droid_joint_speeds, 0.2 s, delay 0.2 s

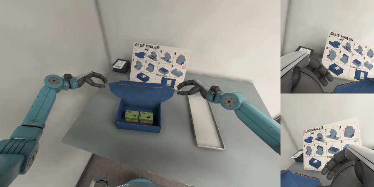R joints 22 49 -28 101 72 -29 48, 532 -206 216, 18 85 -50, 98 -20 0, 25, tips 15 27 125, 21 67 125, 4 67 125. L joints 34 27 -10 74 83 -60 11, 582 202 215, -3 -87 -50, -100 3 0, 24, tips 15 -28 124, 21 -66 126, 4 -66 125. Torso joints 391. Base. Head 0 48. Camera 121 0 645, 67 0 -75, 0 -100 0

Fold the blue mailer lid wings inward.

[0.08, -0.26, -0.10, -0.12, -0.29, -0.01, 0.10, 0.75, 0.000, 0.000, 0.000, 0.000, 0.000, 0.000, 0.000, 0.000, 0.000, -0.02, -0.16, -0.10, -0.03, -0.13, 0.15, 0.00, 0.75, 0.000, 0.000, 0.000, 0.000, 0.000, 0.000, 0.000, 0.000, 0.000, 0.000, 0.000, 0.000, 0.00, 0.00, 0.00]
